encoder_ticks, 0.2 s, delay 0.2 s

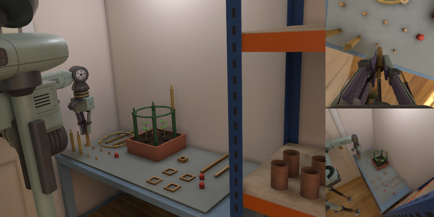R joints -86 100 78 112 76 97 145, 617 215 135, 0 0 -100, 14 -99 0, 11. Torso joints 618. Base. Camera -314 -734 543, 83 50 -25, 49 -87 -7
1069,3188,2935,3317,2911,3153,3694,11,618,0,0,2048

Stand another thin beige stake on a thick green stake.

1166,3258,2875,3282,2827,3191,3603,9,618,0,0,2048
